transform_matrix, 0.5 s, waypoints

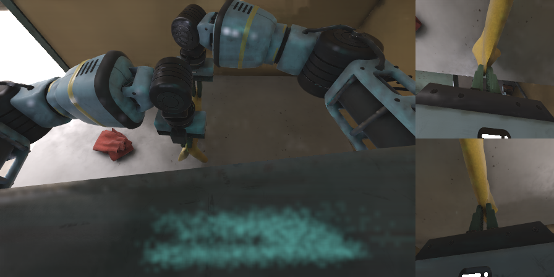R 543 -16 978, 2 -2 -100, 21 98 -1, 8. L 350 29 978, 0 0 -100, -21 -98 0, 8. Base. Camera 130 -7 1380, 49 -6 -87, -11 -99 0
right matrix: -0.978 0.209 0.020 0.543 0.209 0.978 -0.015 -0.016 -0.023 -0.011 -1.000 0.978; gripper: 0.008
left matrix: 0.977 -0.213 0.002 0.350 -0.213 -0.977 -0.002 0.029 0.002 0.001 -1.000 0.978; gripper: 0.008
base: 0.000 0.000 0.000

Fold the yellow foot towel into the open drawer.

right matrix: -0.796 0.603 0.048 0.562 0.604 0.797 0.019 -0.059 -0.027 0.044 -0.999 0.994; gripper: 0.005
left matrix: 0.794 -0.607 0.035 0.411 -0.608 -0.793 0.039 0.060 0.004 -0.052 -0.999 0.994; gripper: 0.005
